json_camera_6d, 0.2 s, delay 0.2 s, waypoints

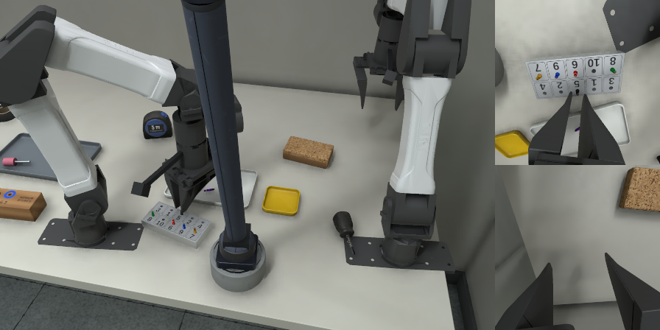R 309 -141 980, -1 77 64, -100 -6 6, 75. L -134 80 837, 0 76 65, -72 -45 53, 16. Camera 647, 0 -76 -64
{"right": {"position": [0.309, -0.141, 0.980], "rotation": [-0.088, 0.639, -0.764, -0.996, -0.064, 0.061], "gripper": 0.075}, "left": {"position": [-0.134, 0.080, 0.837], "rotation": [-0.689, 0.470, -0.552, -0.725, -0.445, 0.526], "gripper": 0.016}}

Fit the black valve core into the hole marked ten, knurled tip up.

{"right": {"position": [0.309, -0.141, 0.980], "rotation": [-0.088, 0.639, -0.765, -0.996, -0.064, 0.061], "gripper": 0.075}, "left": {"position": [-0.133, 0.089, 0.845], "rotation": [-0.694, 0.466, -0.549, -0.720, -0.448, 0.530], "gripper": 0.013}}
